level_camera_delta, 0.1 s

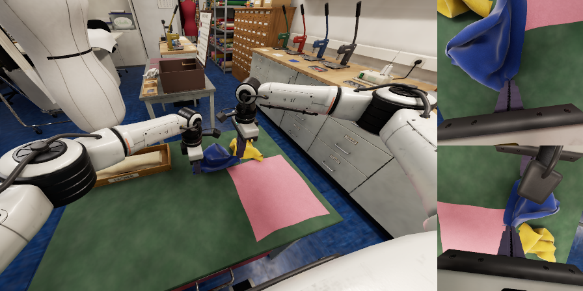R 86 428 409, 0 100 0, -24 0 97, 2. L -90 504 386, 0 100 2, 26 2 -96, 4. Base. Head -17 43. Camera 1298, 0 68 73, 100 0 0

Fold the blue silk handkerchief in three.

R502491503500498500504 L496485499499498500503 B500500500
